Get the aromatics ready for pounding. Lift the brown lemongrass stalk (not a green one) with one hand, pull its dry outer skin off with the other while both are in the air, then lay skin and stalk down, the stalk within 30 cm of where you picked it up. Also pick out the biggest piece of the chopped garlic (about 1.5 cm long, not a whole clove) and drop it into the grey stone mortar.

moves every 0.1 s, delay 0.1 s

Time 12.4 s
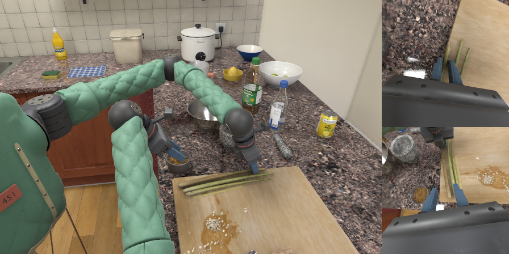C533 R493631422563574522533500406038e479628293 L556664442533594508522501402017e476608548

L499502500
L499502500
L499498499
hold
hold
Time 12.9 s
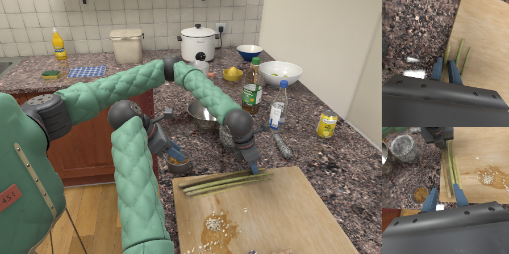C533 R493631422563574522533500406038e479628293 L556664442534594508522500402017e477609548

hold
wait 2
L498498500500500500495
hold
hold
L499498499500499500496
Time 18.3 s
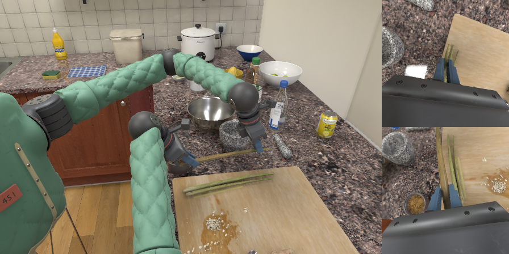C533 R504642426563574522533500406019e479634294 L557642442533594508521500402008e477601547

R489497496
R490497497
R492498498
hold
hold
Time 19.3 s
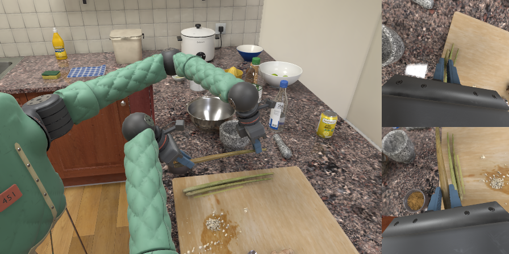C533 R500642425563574522533500406019e479634293 L556642441532594507521500402008e477601547

hold
R498498499
R500498500
R500498500
hold
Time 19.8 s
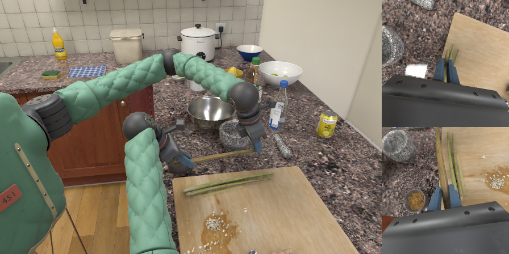C533 R501642425563574522533500406019e479634293 L557642442533594507521500402008e477601547

hold
hold
L499498499500500499509
R498498499
hold
hold
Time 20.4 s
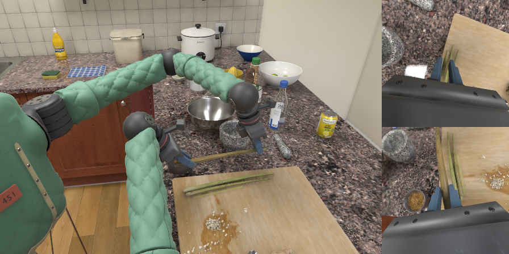C533 R501642425563575522533500406019e479634293 L557642442533594507521500402017e477601547

R501499500 L499500499
R504499501 L500503500
R506499502 L501504500
R506499502 L501504500
R504499501 L500502500
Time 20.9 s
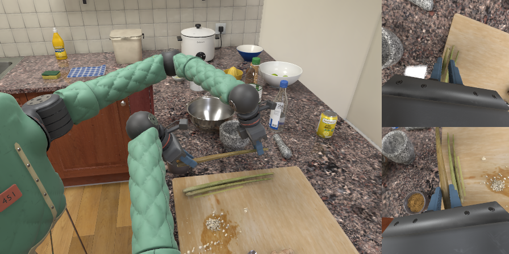C533 R503642426563575522533500406019e479634294 L558644442534594507521500402017e477602547

hold
L498498499
hold
hold
L499498499500500500493
hold
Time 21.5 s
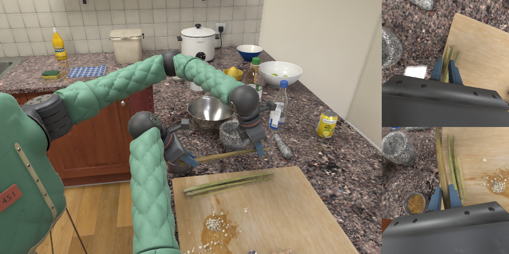C533 R504642426563575522533500406019e479634294 L558645442534594507521500402017e477602547

hold
L498498499500500500497
hold
hold
hold
L499498499500500500497
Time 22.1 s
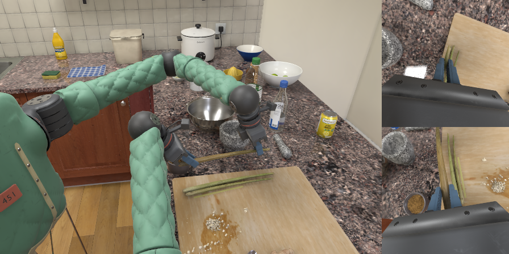C533 R504642426563575522533500406019e479634294 L558645442533594507521500402008e477602547

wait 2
R497498499
R494498498
R489498496
R486497495
R486497496
L503498502500500499504
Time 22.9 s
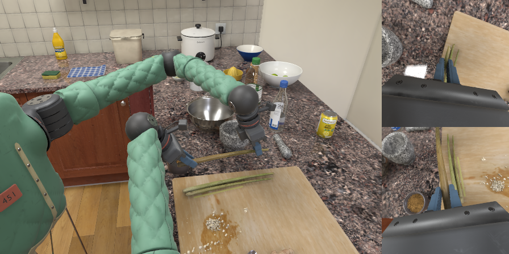C533 R502642425564574522533500406019e479634293 L557644441532594507521500402009e477602547

hold
hold
L503499501
hold
hold
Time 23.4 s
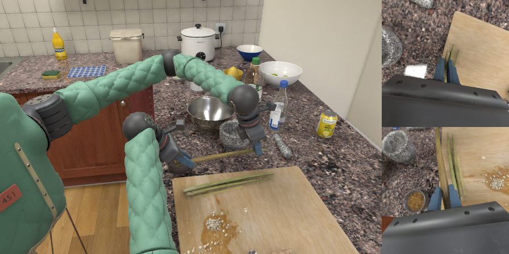C533 R501642425564574522533500406019e479634293 L557645442533594507521500402008e477602547

hold
L503498501503505499500
L504498501504509499500
L504498501503508499500
hold
hold
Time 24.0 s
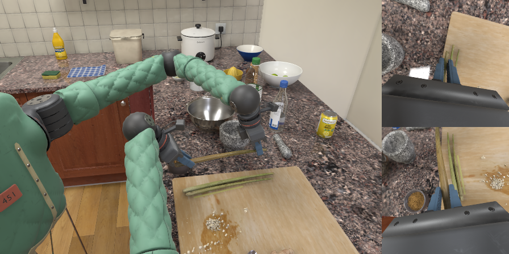C533 R501642425564574522533500406019e479634293 L558644442533594507513503401009e477602547

hold
R495498498
R494498497
R493498497
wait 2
R495498498
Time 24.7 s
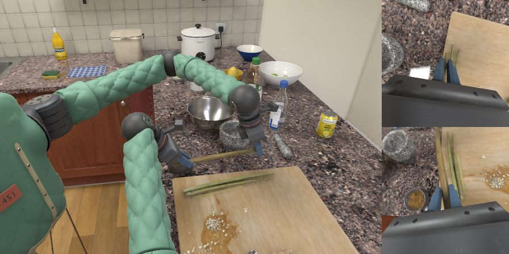C533 R500642425563574523533500406019e479634293 L558644442533594507513503401009e477602547

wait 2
R498498499 L501499501499496499500
R501498499 L501499501497491499500
L501498500497494499500
L499498499499498499504
hold
